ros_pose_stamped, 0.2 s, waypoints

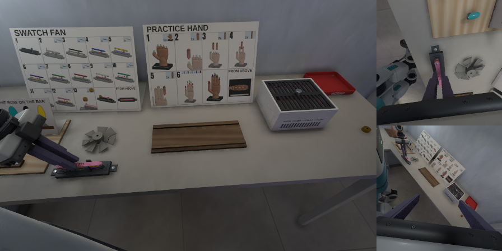R 300 -362 423, 54 55 -64, 83 -47 29, 128. L 302 422 50, 16 -39 -91, 93 37 0, 12. Base. Head 17 49. Camera 145 23 516, 63 19 -75, 29 -96 0
right_pose: {position: {x: 0.3001, y: -0.3621, z: 0.4225}, orientation: {x: -0.749, y: -0.507, z: -0.418, w: 0.087}}
right_gripper: {position: 0.1280}
left_pose: {position: {x: 0.3022, y: 0.4224, z: 0.0504}, orientation: {x: 0.548, y: 0.808, z: -0.122, w: 0.179}}
left_gripper: {position: 0.0124}
base: {forward: 0.0000, left: 0.0000, turn_left: 0.000}
head: {pan: 0.299, tilt: 0.849}

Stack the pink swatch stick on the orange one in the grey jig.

left_pose: {position: {x: 0.3021, y: 0.4224, z: 0.0505}, orientation: {x: 0.548, y: 0.808, z: -0.122, w: 0.179}}
left_gripper: {position: 0.0274}
base: {forward: -0.0002, left: -0.0001, turn_left: 0.000}
